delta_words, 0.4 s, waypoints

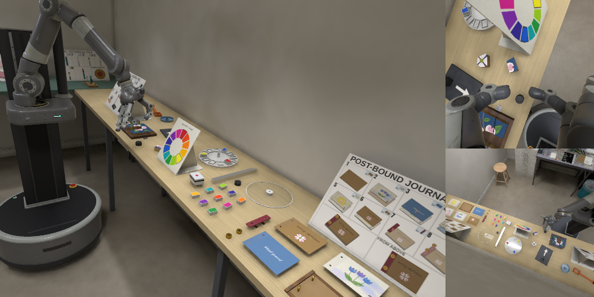R -348 470 1320, 43 90 -9, -56 19 -81, 33, tips 0 -29 158, 30 125 156, 0 27 160, -30 123 158. Base. Camera 625, 5 40 92, 99 -12 0

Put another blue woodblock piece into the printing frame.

R right 87 down 61 away 5 tipnear 9 ccw 20 tipleft 8 open 1t500500500i500499501m500501500r500502499 B500500500
